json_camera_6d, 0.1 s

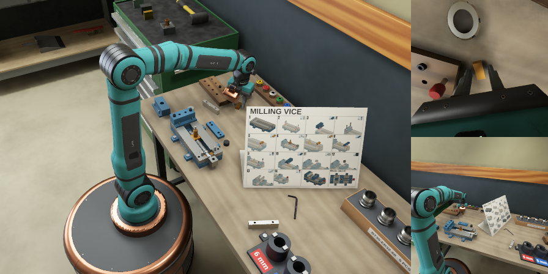R 155 -154 1595, -1 72 69, 87 35 -35, 36. Camera 1842, 1 -72 -70
{"arm": {"position": [0.155, -0.154, 1.595], "rotation": [0.491, -0.600, 0.631, 0.871, 0.349, -0.345], "gripper": 0.036}}

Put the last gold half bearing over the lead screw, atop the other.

{"arm": {"position": [0.155, -0.155, 1.595], "rotation": [0.491, -0.600, 0.631, 0.871, 0.349, -0.345], "gripper": 0.000}}
